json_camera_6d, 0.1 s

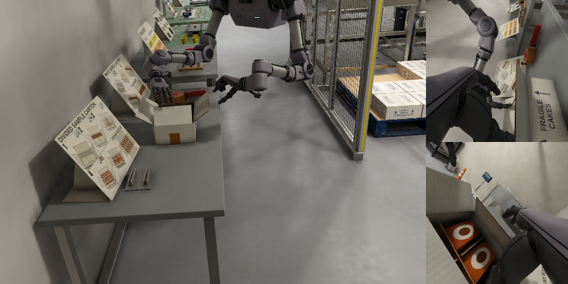R -229 -176 1822, 8 99 13, 37 9 -92, 96, tips 16 -38 106, 29 132 104, 5 134 105, -19 133 102, -44 123 84. L 21 -217 1771, -77 57 28, 33 74 -59, 47, tips 15 -4 125, 24 -88 125, 5 -44 74, -11 -40 66, -27 -37 59. Base. Camera 814, -7 -89 -46
{"right": {"position": [-0.229, -0.176, 1.822], "rotation": [0.925, -0.123, 0.360, 0.372, 0.088, -0.924], "gripper": 0.096, "thumb": [0.016, -0.038, 0.106], "index": [0.029, 0.132, 0.104], "middle": [0.005, 0.134, 0.105], "ring": [-0.019, 0.133, 0.102], "little": [-0.044, 0.123, 0.084]}, "left": {"position": [0.021, -0.217, 1.771], "rotation": [0.537, 0.361, 0.763, 0.335, 0.739, -0.585], "gripper": 0.047, "thumb": [0.015, -0.004, 0.125], "index": [0.024, -0.088, 0.125], "middle": [0.005, -0.044, 0.074], "ring": [-0.011, -0.040, 0.066], "little": [-0.027, -0.037, 0.059]}, "base": [0.000, 0.000, 0.000]}

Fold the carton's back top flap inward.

{"right": {"position": [-0.227, -0.149, 1.830], "rotation": [0.924, -0.168, 0.344, 0.375, 0.216, -0.902], "gripper": 0.096, "thumb": [0.015, -0.038, 0.106], "index": [0.029, 0.132, 0.104], "middle": [0.005, 0.133, 0.105], "ring": [-0.019, 0.133, 0.101], "little": [-0.045, 0.125, 0.081]}, "left": {"position": [0.021, -0.214, 1.773], "rotation": [0.538, 0.360, 0.762, 0.334, 0.739, -0.585], "gripper": 0.047, "thumb": [0.015, -0.005, 0.125], "index": [0.025, -0.088, 0.126], "middle": [0.005, -0.043, 0.073], "ring": [-0.011, -0.040, 0.065], "little": [-0.027, -0.037, 0.059]}, "base": [0.000, 0.000, 0.000]}
